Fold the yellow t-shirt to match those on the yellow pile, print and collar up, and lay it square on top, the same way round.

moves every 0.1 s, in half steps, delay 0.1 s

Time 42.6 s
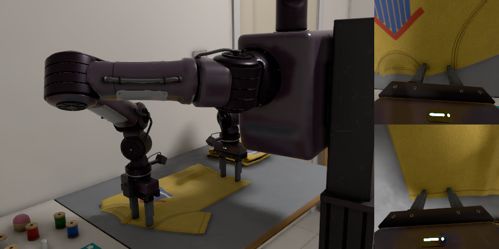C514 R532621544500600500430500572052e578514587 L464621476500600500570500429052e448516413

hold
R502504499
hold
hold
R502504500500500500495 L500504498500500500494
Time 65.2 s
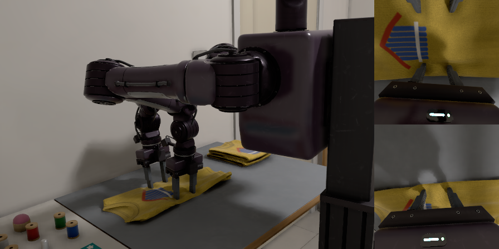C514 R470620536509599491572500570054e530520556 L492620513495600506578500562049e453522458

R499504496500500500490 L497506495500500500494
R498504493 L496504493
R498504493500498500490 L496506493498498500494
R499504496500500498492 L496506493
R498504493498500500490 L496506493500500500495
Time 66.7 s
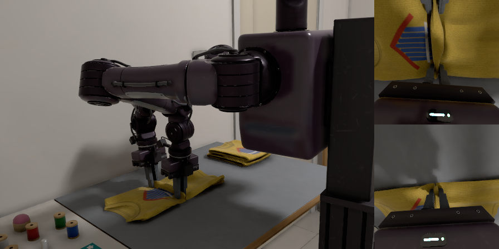C514 R467620533510599491572500570011e527520552 L489620511495600506578500562011e451522453

R498506493 L494506492
R499506494 L496506493
hold
L497506495
hold
R501504496
hold
R501506496
hold
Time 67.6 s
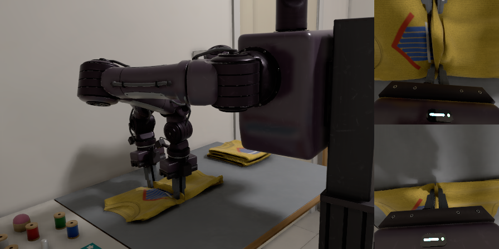C514 R466620532510599491572499570008e527521550 L488620510496600506578500562008e451522452

hold
hold
hold
R503504497
hold
hold
hold
hold
R503506497
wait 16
R503508497
hold
R503506497
hold
L499508496
hold
L499506496
hold
hold
hold
hold
hold
hold
hold
hold
hold
hold
hold
hold
R503508497
hold
hold
R503506497
hold
hold
hold
hold
R501500496 L497500495
R499494496 L496492493
R498488493 L496486493
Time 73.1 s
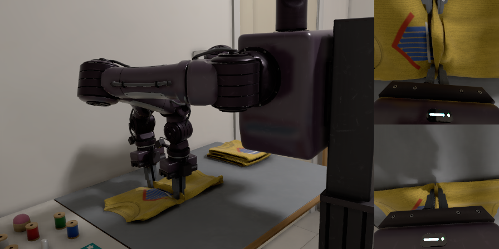C514 R466620532510599491572500570008e527521550 L488620510496600506578500562008e451522452

R499480494 L498482493
R501478496 L499480496
R499478498 L499478496
R499478496 L497478495
R497476495 L497476495
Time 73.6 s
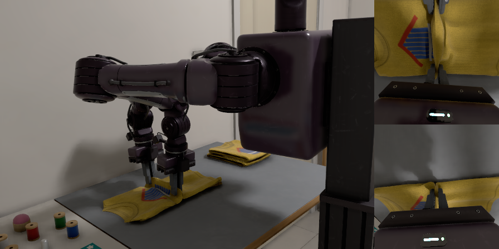C514 R465616531510599491572500570008e526518550 L486616508496600505578500562008e450519449

R497474495 L497474495
R497474495 L496474493
R498474493 L496474493
R496472493 L495474495
R493470494501500502500 L495472495e498480489
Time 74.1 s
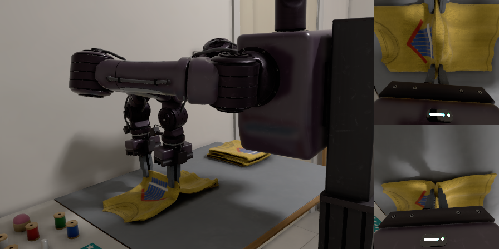C514 R463609530510599491572500570008e526515549 L484609507496600505578500562008e449516446

R496470493 L494470492e501464488
R496470493e497482487 L494470492e504460491
R498470493500502500500e496476483 L496470493e503468488
R498468493e497478485 L496468493e505466489
R498468493 L496468493e507462489
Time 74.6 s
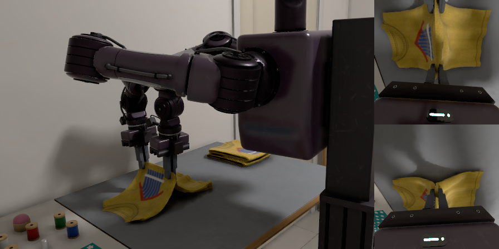C514 R461601528509599491572500569008e526509546 L482601505496600505578500562008e449507442

R497468495501500502500 L497468495500502500500e506470491
R499468496 L499468496
R503468497 L503466497
R505466497e503474488 L503466497e510472494
R505464497e505472489 L502466499e515460497
